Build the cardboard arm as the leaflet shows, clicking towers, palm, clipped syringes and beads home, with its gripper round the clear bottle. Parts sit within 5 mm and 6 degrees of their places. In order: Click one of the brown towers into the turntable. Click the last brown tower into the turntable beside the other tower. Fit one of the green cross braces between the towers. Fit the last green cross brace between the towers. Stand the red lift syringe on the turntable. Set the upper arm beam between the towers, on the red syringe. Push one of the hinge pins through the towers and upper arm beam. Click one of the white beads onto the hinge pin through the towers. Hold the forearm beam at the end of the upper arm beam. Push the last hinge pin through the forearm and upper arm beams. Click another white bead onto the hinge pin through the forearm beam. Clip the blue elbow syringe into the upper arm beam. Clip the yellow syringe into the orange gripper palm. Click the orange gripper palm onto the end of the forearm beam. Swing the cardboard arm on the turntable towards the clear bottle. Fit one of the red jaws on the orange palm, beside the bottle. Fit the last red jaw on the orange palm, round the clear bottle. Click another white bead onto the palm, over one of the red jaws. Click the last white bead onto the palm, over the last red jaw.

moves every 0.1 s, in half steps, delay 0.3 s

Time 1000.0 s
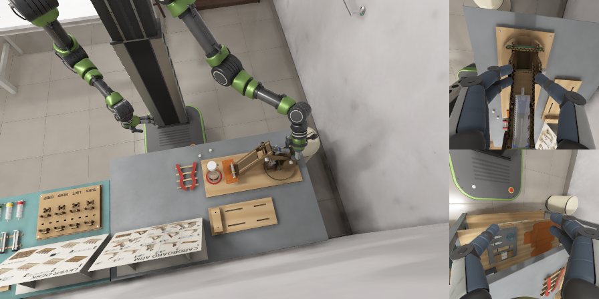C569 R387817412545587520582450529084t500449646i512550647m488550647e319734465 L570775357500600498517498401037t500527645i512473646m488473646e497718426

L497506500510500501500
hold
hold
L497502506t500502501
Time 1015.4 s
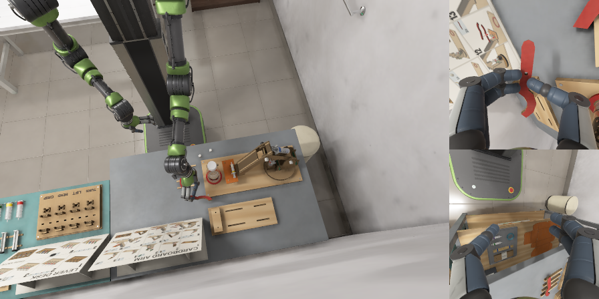C569 R387817412545587520582450529084t500449646i512550647m488550647e319734465 L457803309512573432533562572008t500513629i512488631m488488631e447728417

L529474483477446517500
L529474486480446517500
L529476489480446517500
L531476490481448518500
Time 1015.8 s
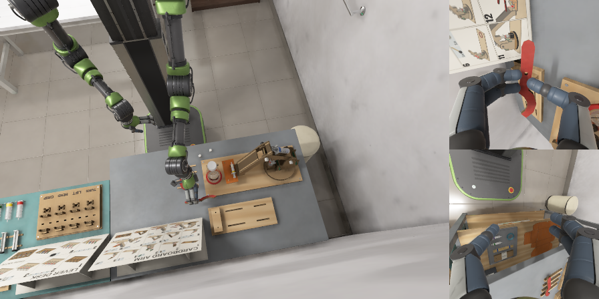C569 R387817412545587520582450529084t500449646i512550647m488550647e319734465 L462799305528565429503573569008t500513629i512488631m488488631e448728416

L531478493480448519500
L531478496480446519500
L531480499481446521500
L531480501481446521500
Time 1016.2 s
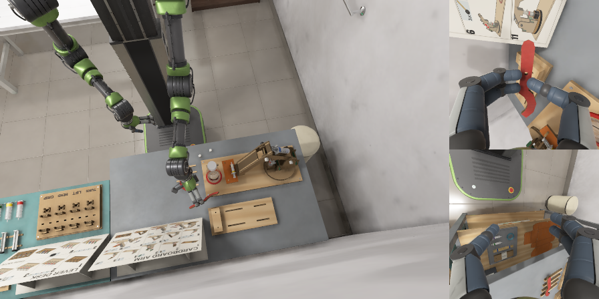C569 R387817412545587520582450529084t500449646i512550647m488550647e319734465 L466796303542561433479579558008t500513629i512488631m488488631e448727414

L530480503481446521500
L529482504481448521500
L529484507483448522500
L527486509484448523500
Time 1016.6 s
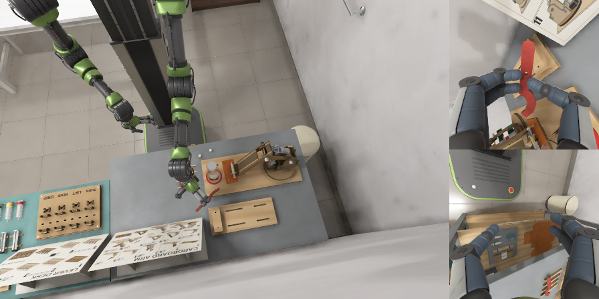C569 R387817412545587520582450529084t500449646i512550647m488550647e319734465 L473792302556560443451580535008t500513629i512488631m488488631e450726413

L527486509484446523500
L527488511484446523500
L526488513484446523500
L525490514486448525500
